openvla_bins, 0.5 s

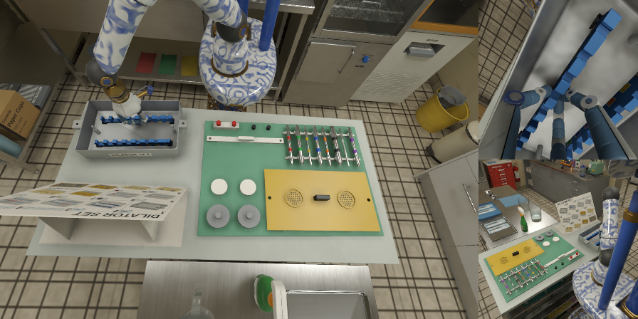R -379 -148 813, -3 34 94, 10 94 -34, 7, tips 0 -20 146, 4 5 146, -7 5 144. Base. Camera 732, 8 -41 -91

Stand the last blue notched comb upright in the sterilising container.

127 129 129 128 128 128 0 128 128 128 129 127 128 128 128 128 128 128 128
